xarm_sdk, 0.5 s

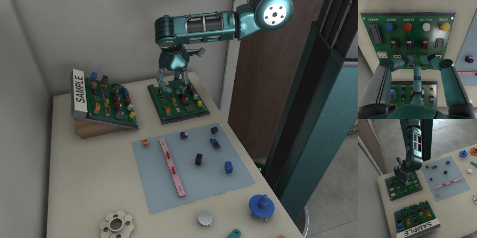R 337 -65 834, 0 -1 -100, 16 99 -1, 19, tips 0 -18 153, 15 8 152, -16 9 152. Base. Camera 274 686 1370, 5 -74 -67, -100 -6 0
arm.set_servo_cartesian([337.1, -65.4, 833.6, -179.4, 0.1, 170.9])
arm.set_gripper_position(109)
arm.move_thumb(0.0, -18.4, 152.7)
arm.move_index(14.7, 8.5, 152.2)
arm.move_middle(-15.5, 9.0, 152.3)
base.move(0.0, 0.0, 0.0)

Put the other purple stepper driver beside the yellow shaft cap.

arm.set_servo_cartesian([322.7, 52.5, 833.1, -180.0, -0.2, 174.3])
arm.set_gripper_position(124)
arm.move_thumb(0.0, -19.5, 152.8)
arm.move_index(16.4, 9.3, 152.3)
arm.move_middle(-15.7, 9.6, 152.4)
